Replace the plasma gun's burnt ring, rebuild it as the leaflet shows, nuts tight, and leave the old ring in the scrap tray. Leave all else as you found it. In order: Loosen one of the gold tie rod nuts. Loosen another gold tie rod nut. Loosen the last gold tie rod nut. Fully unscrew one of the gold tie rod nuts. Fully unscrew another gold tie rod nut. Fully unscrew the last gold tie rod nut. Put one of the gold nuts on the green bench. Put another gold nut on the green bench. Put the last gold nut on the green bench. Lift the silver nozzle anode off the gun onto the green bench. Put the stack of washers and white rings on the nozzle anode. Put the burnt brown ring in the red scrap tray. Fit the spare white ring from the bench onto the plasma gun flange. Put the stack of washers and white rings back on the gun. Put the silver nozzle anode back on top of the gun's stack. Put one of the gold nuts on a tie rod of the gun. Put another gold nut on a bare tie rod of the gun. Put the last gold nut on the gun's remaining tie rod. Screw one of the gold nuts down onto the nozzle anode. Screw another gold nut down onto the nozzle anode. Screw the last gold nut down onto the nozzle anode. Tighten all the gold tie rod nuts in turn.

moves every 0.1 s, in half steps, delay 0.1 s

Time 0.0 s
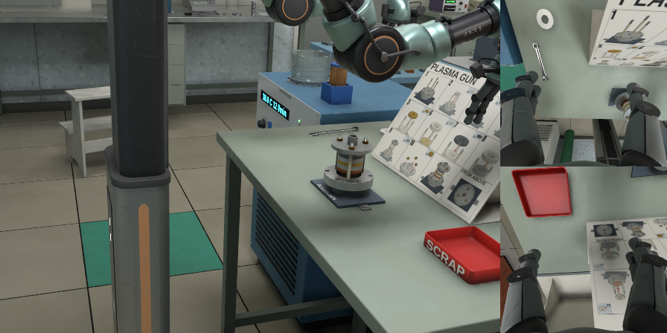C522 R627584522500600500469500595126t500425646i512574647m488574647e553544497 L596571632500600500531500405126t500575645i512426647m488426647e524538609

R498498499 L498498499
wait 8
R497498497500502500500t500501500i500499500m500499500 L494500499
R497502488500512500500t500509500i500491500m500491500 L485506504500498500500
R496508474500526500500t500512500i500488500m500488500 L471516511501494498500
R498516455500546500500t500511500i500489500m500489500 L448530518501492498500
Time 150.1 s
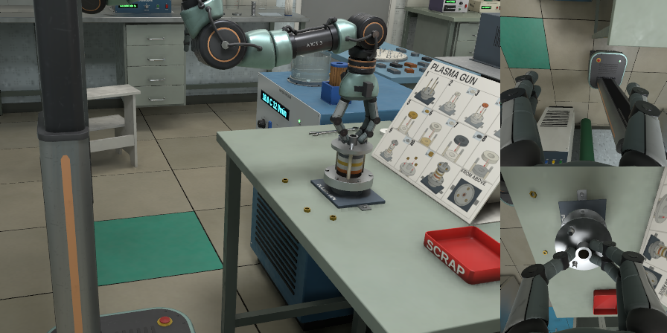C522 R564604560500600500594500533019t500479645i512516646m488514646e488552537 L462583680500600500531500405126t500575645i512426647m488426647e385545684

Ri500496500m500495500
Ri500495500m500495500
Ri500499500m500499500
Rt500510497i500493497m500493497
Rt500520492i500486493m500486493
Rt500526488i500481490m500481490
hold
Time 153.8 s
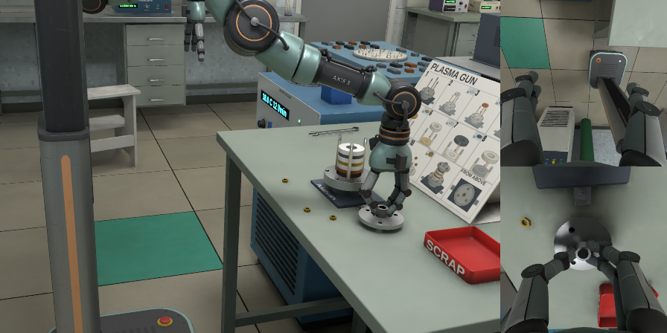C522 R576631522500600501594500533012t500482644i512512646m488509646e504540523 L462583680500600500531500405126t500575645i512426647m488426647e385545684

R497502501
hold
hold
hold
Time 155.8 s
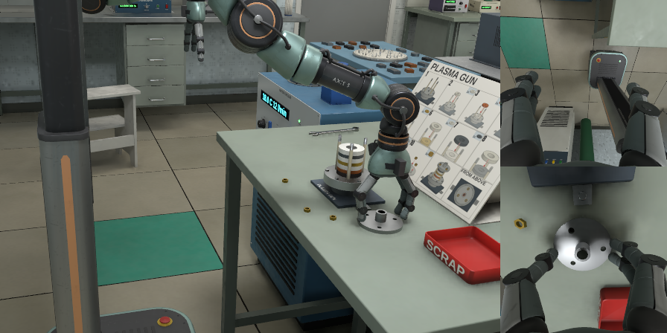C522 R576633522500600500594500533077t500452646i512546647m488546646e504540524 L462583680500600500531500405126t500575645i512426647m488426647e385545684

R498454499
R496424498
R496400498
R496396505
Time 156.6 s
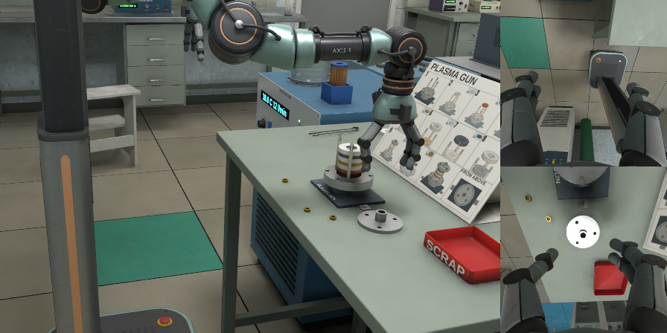C522 R575604525501600500594499533077t500452646i512546647m488546646e496543514 L462583680500600500531500405126t500575645i512426647m488426647e386545684

R466486595
R462494608
R460496618
R458498617
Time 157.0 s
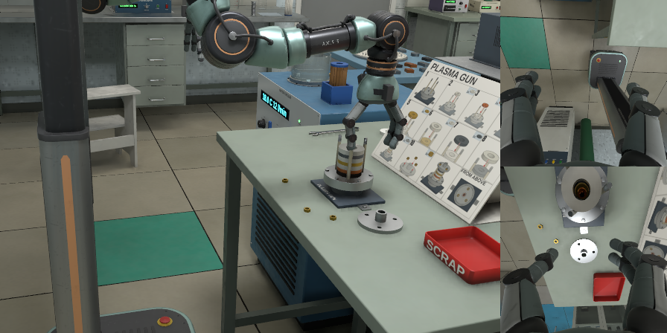C522 R568600547500600500594500533077t500452646i512546647m488546646e491550529 L462583680500600500531500405126t500575645i512426647m488426647e386545684

R459498615
R467498593
R479498561
R488498532
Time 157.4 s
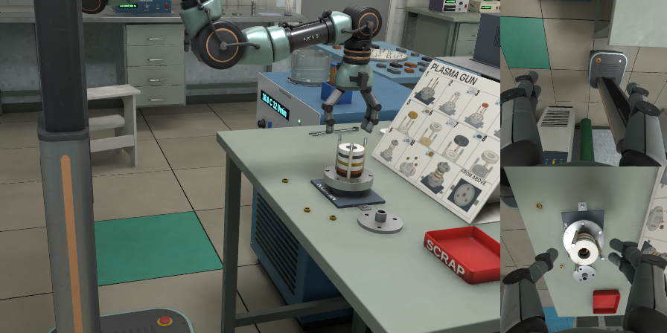C522 R561600570500600500594500533077t500452646i512546647m488546646e485553546 L462583681500600500531500405126t500575645i512426647m488426647e386545684

hold
hold
hold
hold
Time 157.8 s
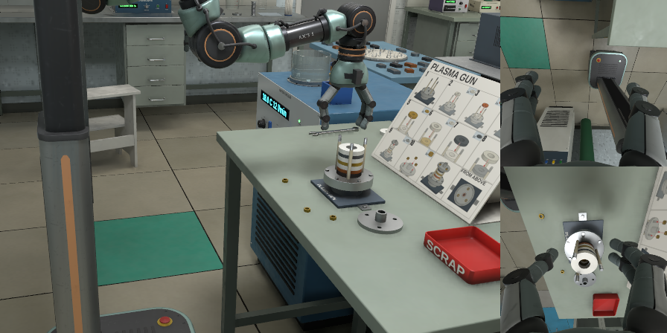C522 R560600572500600500594500533077t500452646i512546647m488546646e485553547 L462583680500600500531500405126t500575645i512426647m488426647e385545684

hold
hold
hold
hold
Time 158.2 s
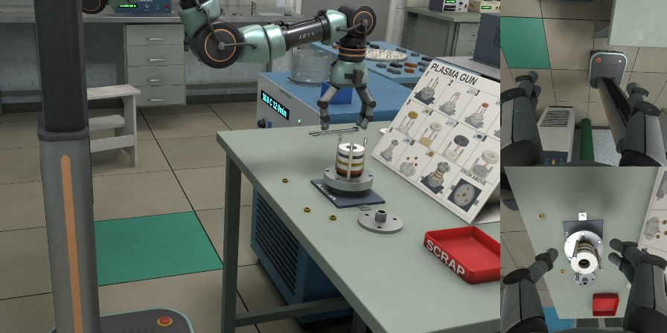C522 R560600572500600500594500533077t500452646i512546647m488546646e485552547 L462583680500600500531500405126t500575645i512426647m488426647e385545684

R504500482
R510500463
R515498447
R517502442
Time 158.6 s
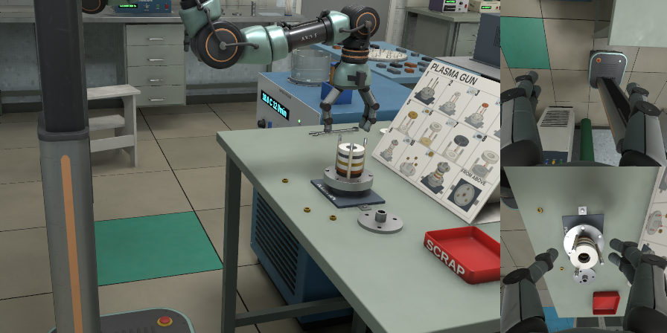C522 R562600565500600500594500533077t500452646i512546647m488546646e487552541 L462583681500600500531500405126t500575645i512426647m488426647e385545684

R512516459
R503534484
R498558495
R497572501
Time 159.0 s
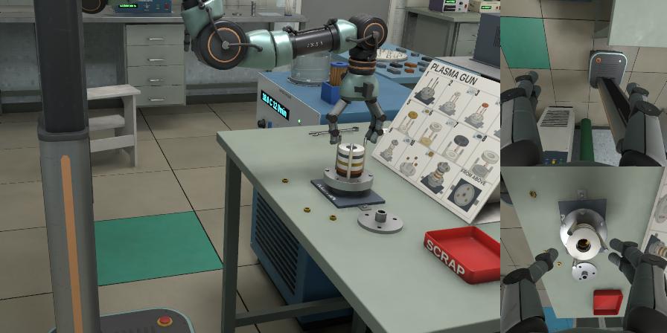C522 R564608560500600501594500533077t500452646i512546647m488546646e488552537 L462583680500600500531500405126t500575645i512426647m488426647e385545684

R497568501
R498550499
R498536499
R498522499
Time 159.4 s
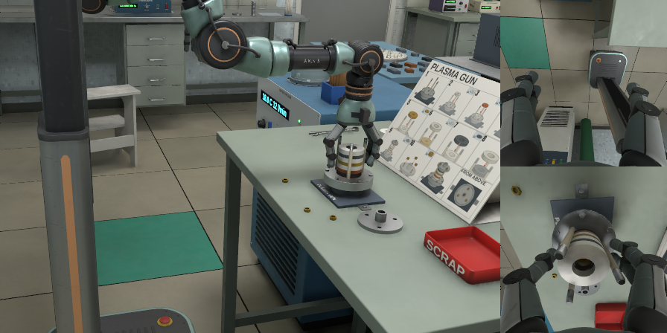C522 R564620560500600500594500533077t500452646i512546647m488546646e488552539 L462583680500600500531500405126t500575645i512426647m488426647e385545684

R498512499
hold
hold
hold
Rt500505500i500495500m500495500
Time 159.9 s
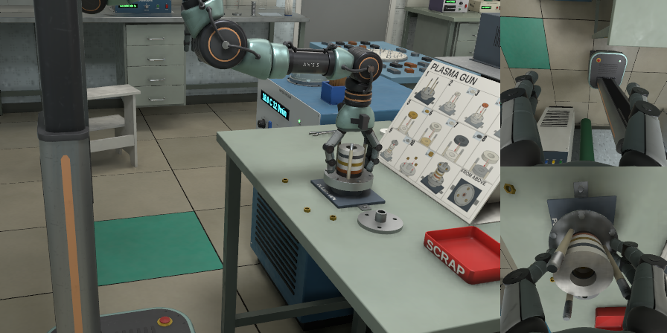C522 R564622560500600500594500533077t500452646i512546647m488546646e488552539 L462583680500600500531500405126t500575645i512426647m488426647e385545684

hold
Ri500495500m500495500
Rt500504500i500495500m500495500
Rt500504500i500495500m500495500
Rt500504500i500495500m500495500
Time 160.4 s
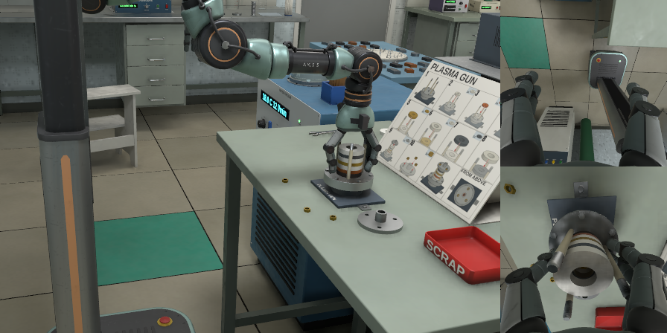C522 R564622560500600500594500533065t500458646i512540647m488540646e488552539 L462583680500600500531500405126t500575645i512426647m488426647e385545684

Rt500505500i500495500m500495500
Rt500505500i500495500m500495500
Rt500505500i500495500m500495500
Rt500505500i500495500m500495500
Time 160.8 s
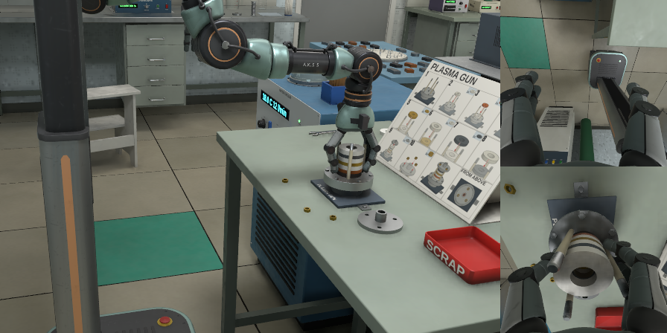C522 R564622560500600500594500533055t500463646i512535647m488535646e488552539 L462583680500600500531500405126t500575645i512426647m488426647e385545684

Rt500501500i500499500m500499500
Rt500509498i500494499m500494499
Rt500517496i500488498m500488498
Rt500524493i500482496m500483496
hold
Rt500523494i500482496m500482496
R498494499
R498488499
R500478500
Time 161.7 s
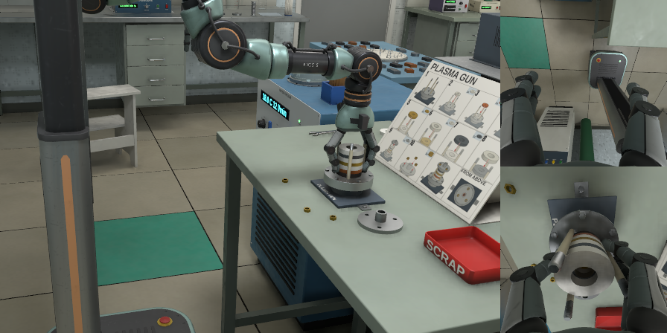C522 R564622560500600500594500533050t500466645i512533647m488533646e487552539 L462583680499600500531500405126t500575645i512426647m488426647e385545684

R500466500
R498456499
R498440499
R498434499
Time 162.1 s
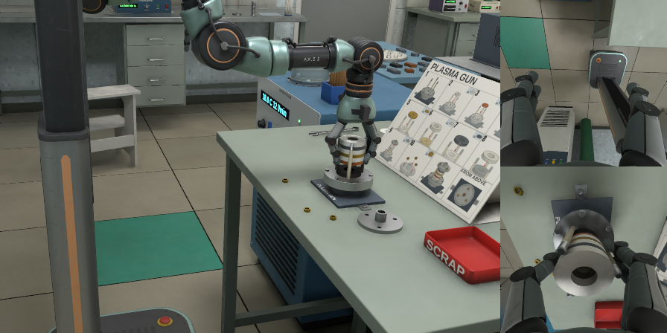C522 R564615560500600501594500533050t500466645i512533647m488532646e487552538 L462583680500600500531500405126t500575645i512426647m488426647e385545684

R498434499
R498444499
R501450498
R498464499
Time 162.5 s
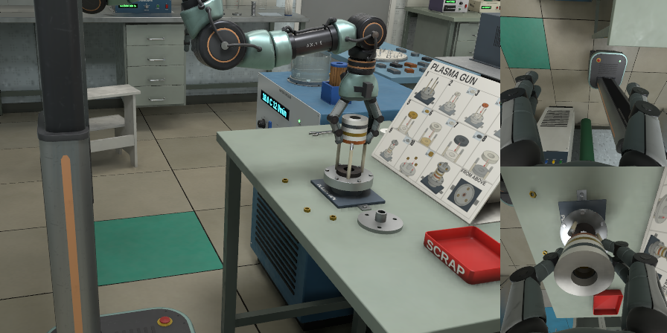C522 R564602560500600500594500533050t500466645i512533647m488532646e488552537 L462583680499600500531500405126t500575645i512426647m488426647e385545684

R498480499
hold
hold
R503494484
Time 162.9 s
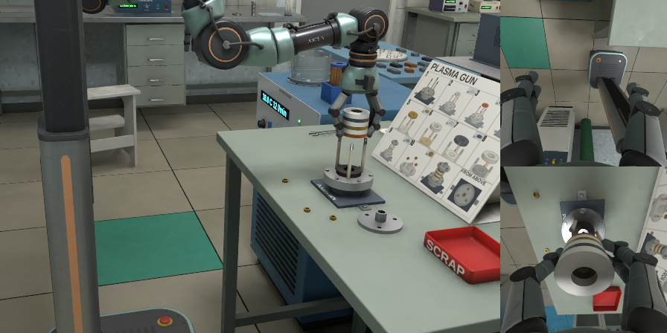C522 R564600560500600500594500533050t500466645i512533647m488532646e488552537 L462583680500600500531500405126t500575645i512426647m488426647e385545684

R510494463
R520494432
R526496409
R531496391
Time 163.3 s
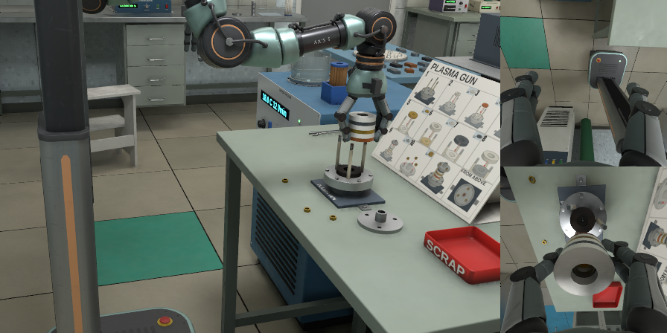C522 R567600550500600500594500533050t500466645i512533647m488532646e490550531 L462583680500600500531500405126t500575645i512426647m488426647e385545684

R532496394
R528500409
R519510429
R513526451
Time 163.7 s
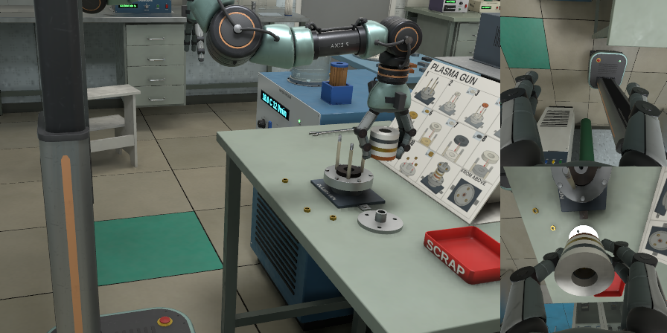C522 R575603527500600501594500533050t500466645i512533647m488533647e496543515 L462583680500600500531500405126t500575645i512426647m488426647e385544684

R508542467
R504560482
R498568495
R496560500
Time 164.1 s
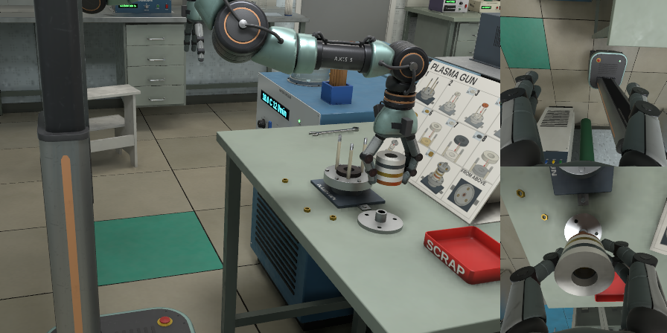C522 R576616522499600501594500533050t500466645i512533647m488533647e498542517 L462583680500600500531500405126t500575645i512426647m488426647e385545684

R496542500
R498514504
R497498501
hold
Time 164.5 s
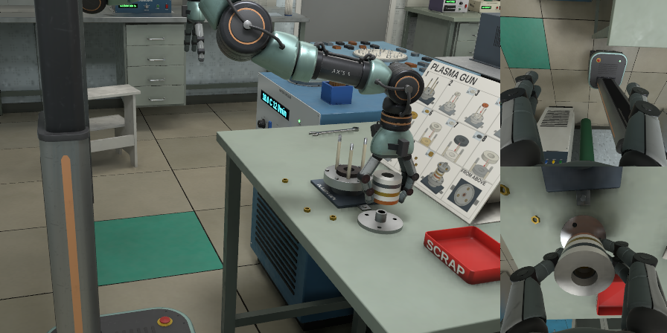C522 R576622522500600501594500533050t500466645i512533647m488533647e500542519 L462583680500600500531500405126t500575645i512426647m488426647e385544684

hold
R496494500
hold
hold
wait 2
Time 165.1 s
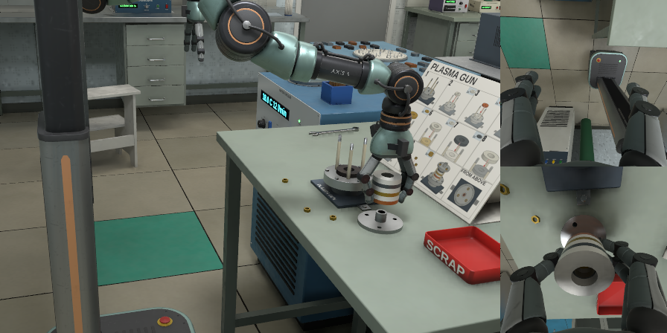C522 R576622522500600500594500533050t500466645i512533647m488533647e499542519 L462583680499600500531500405126t500575645i512426647m488426647e385545684

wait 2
R497504501
R496514500
R495520502
R497518503
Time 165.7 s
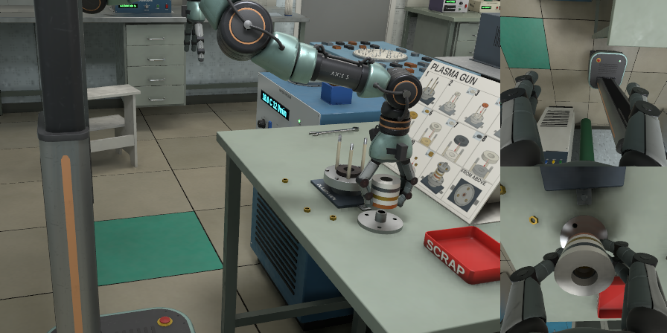C522 R576626522500600500594500533050t500466645i512533647m488533647e500542520 L462583680500600500531500405126t500575645i512426647m488426647e385545684

R499512502
R499506502
R497502501
R497498501
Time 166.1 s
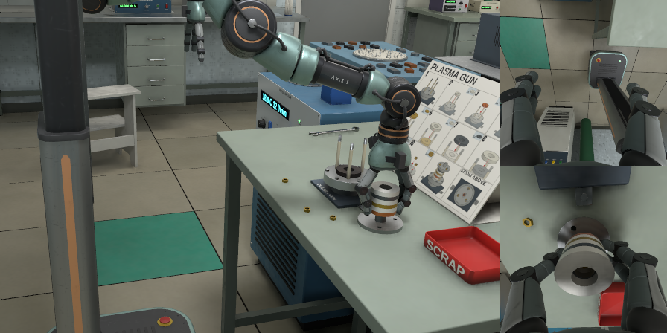C522 R576630522500600501594500533050t500466645i512533647m488533647e502542522 L462583680500600500531500405126t500575645i512426647m488426647e385545684

R498496499
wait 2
R496498498t500517496i500486497m500486497
Rt500506499i500495499m500495499
Rt500499500i500501500m500501500
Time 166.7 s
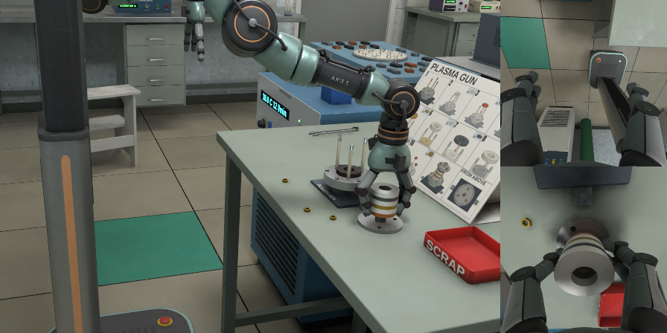C522 R576630522500600501594500533050t500466645i512533647m488533646e502541522 L462583680500600500531500405126t500575645i512426647m488426647e385544684

Rt500498500i500502500m500502500
Rt500497500i500503500m500503500
Rt500496500i500504500m500504500
R497498501t500489500i500512500m500513500
Rm500511500
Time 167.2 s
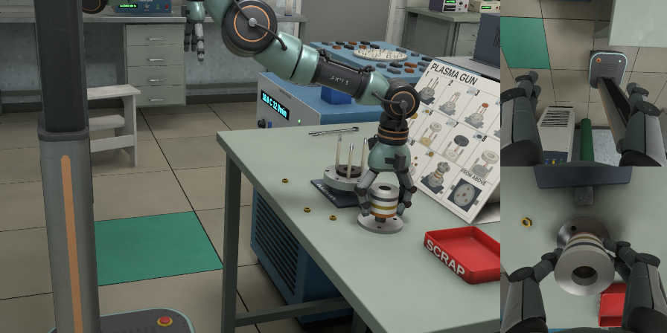C522 R576630522500600500594500533057t500462645i512537647m488536647e502541522 L462583680500600500531500405126t500575645i512426647m488426647e385545684

Rt500493500i500508500m500508500
hold
hold
hold
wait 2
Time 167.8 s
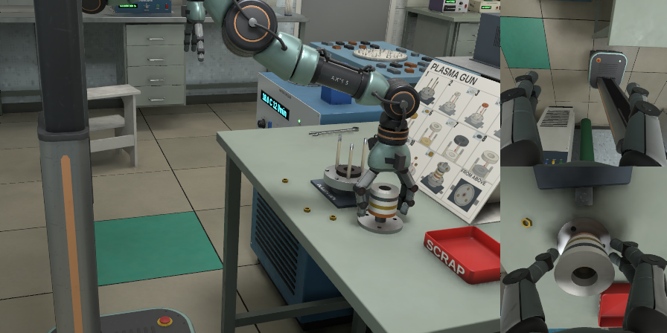C522 R576630522500600500594500533076t500453645i512547647m488546647e502541522 L462583680500600500531500405126t500575645i512426647m488426647e385545684

R498494499
R498476499
R498454499
R496424498
R496400500
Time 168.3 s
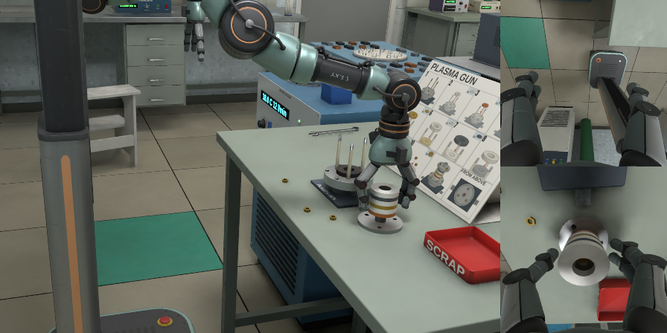C522 R576623522500600500594500533076t500453645i512547647m488546647e498543518 L462583680500600500531500405126t500575645i512426647m488426647e385545684

R495400506
R492416518
R487442538
R481462557
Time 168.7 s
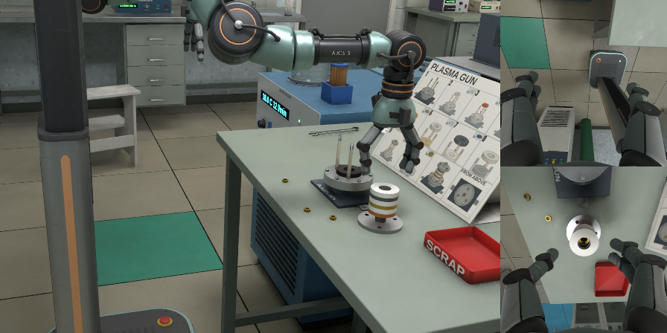C522 R575604525501600500594499533077t500453645i512547647m488546647e496543514 L462583680500600500531500405126t500575645i512426647m488426647e386545684

R474478583
R467492599
R463498613
R462498608
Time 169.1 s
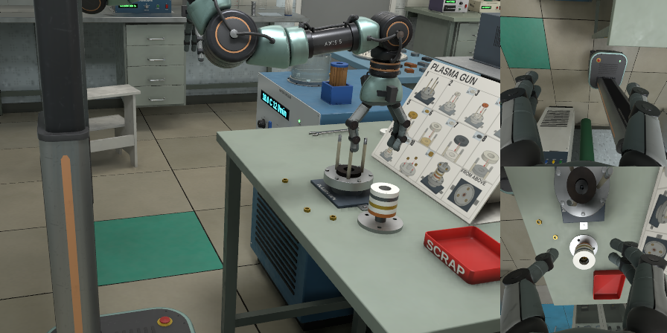C522 R569600544500600500594500533077t500453645i512547647m488546647e491549527 L462583680500600500531500405126t500575645i512426647m488426647e386545684

R471498584
R480498555
R491498525
R498498505
